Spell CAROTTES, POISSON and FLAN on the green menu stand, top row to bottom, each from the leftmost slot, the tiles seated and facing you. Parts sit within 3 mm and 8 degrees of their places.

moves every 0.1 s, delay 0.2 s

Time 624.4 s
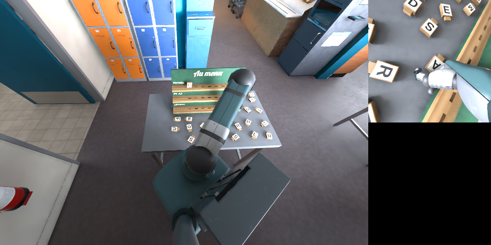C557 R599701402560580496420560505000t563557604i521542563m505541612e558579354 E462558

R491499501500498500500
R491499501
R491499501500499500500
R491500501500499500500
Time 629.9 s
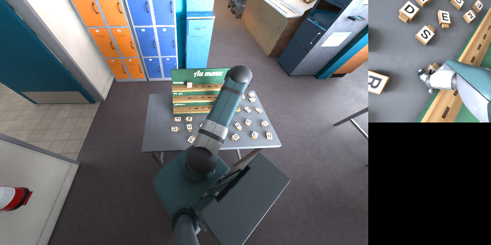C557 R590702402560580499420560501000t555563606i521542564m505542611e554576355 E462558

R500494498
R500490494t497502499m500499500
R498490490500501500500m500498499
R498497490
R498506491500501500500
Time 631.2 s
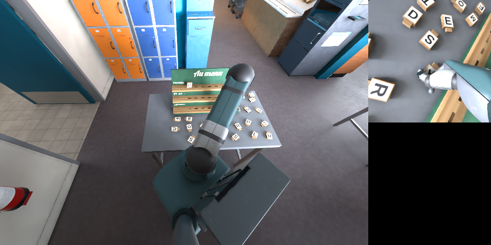C557 R590702397560580498420560502000t557560606i521542564m505542611e554573353 E462558

Rt508490502
R500501500t508492500
Rt507496499
Rt506499497
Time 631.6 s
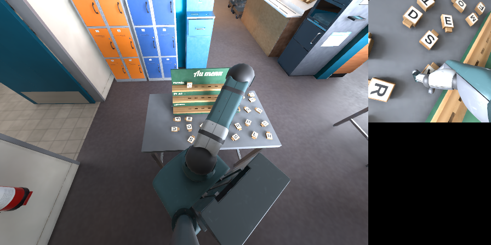C557 R590702397560580498420560502000t567547609i521542564m505541611e554573353 E462558

Rt505501497
hold
hold
R500492498500507500500t501500500
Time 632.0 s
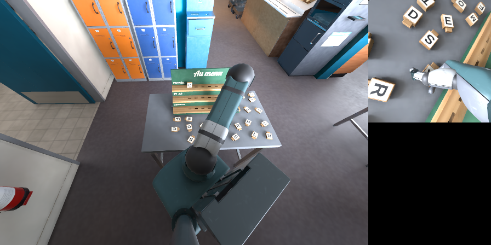C557 R590702397560580498420560502000t574547606i521542564m505541611e554573353 E462558

R500483497501514500500
R501478498501523499500t498502501
R502480499501530500500t495502502
R504484500501535500500t495501502
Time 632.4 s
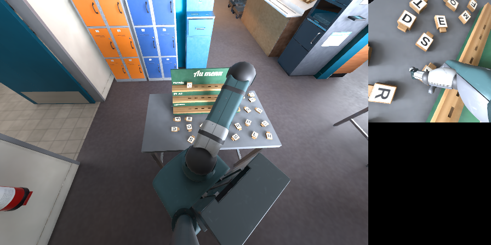C557 R590696395559580488422560517000t575547606i521542564m505542611e554569351 E462558

R506486501501536500500t496501502
R508488502501537500500t497501501
R509491502501537500500
R510494501501537500500
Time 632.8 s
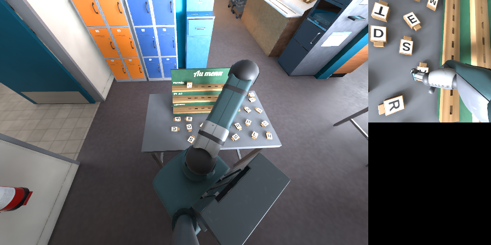C557 R591690395546580461441560554000t569549609i521542564m505542611e555567350 E462558

R511495500500537501500t499501500
R511495499500537501500
R511496498501537500500
R510498497501537500500
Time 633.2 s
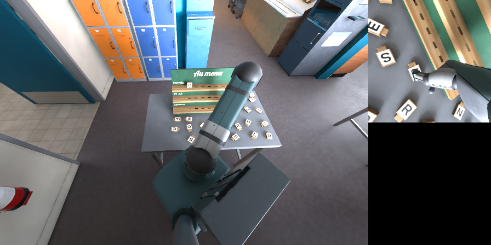C557 R595688394519580444477559577000t568550609i521542564m505542611e558569348 E462558

R509499496500537501500
R508500494500537501500t500501499
R507500493500537501500
R505501492500537500500
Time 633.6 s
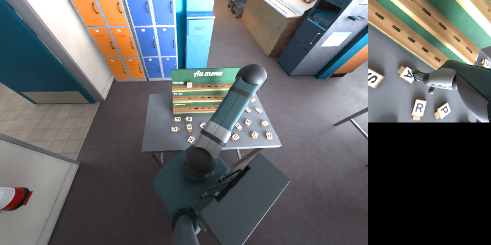C557 R597687392487581443519559578000t567551609i521542564m505542611e562569346 E462558

R502501491500537500500t499501500
R500502491500537500500t499501500
R498502491500537500500
R496503491500537501500
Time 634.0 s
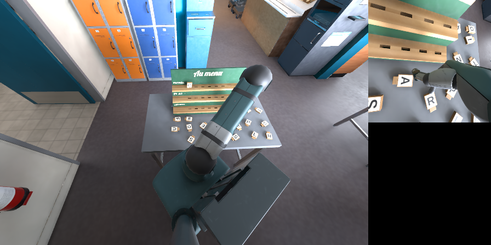C557 R598688389458581458557559557000t567552608i521542564m505542611e564568343 E462558

R494504491500537501500
R492504493500535501500
R490503494500531500500
R491503496499524500500
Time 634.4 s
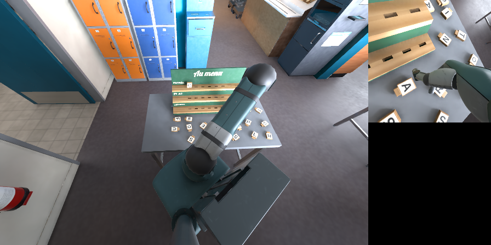C557 R594689387441580488578560516000t566552608i521542564m505542611e564565341 E462558

R493502497499518500500
R496501498500510500500
R498500500500503500500
hold
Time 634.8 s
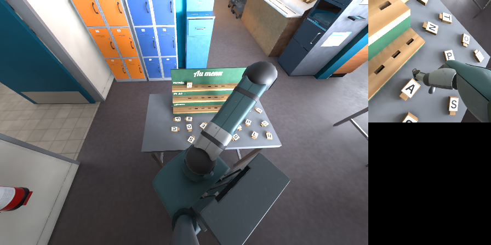C557 R592690386440580501580560499000t566552608i521542564m505542611e563562340 E462558

hold
hold
R493501500t501498500
R485503501
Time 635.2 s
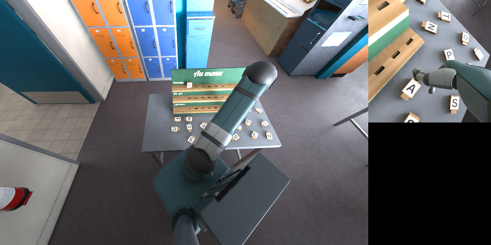C557 R591690386440580501580560499000t566552608i521542564m505542611e563563340 E462558

R479506502500499500500
R478508503
R482512502500499500500
R488515501
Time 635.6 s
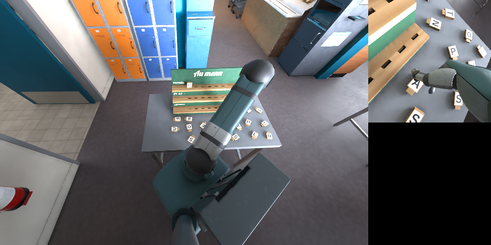C557 R584692387440580500580560500000t567550608i521542564m505542611e560562342 E462558

R494516501
R498514500
R500511500
R500509500
